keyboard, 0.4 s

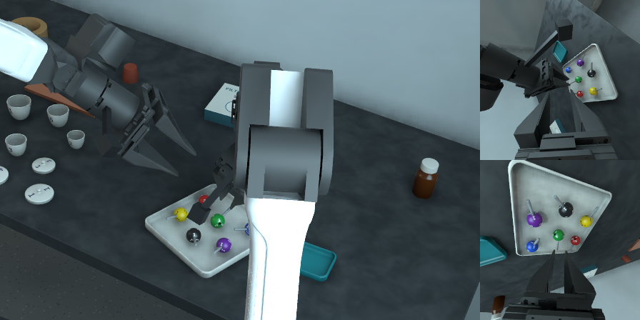R 47 799 925, -4 88 47, -77 -33 55, 18. L -29 711 904, 80 60 3, -58 77 -26, 38. Camera 852, 5 61 79, 100 -8 0

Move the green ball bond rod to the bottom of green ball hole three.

R> d1 f3 w2
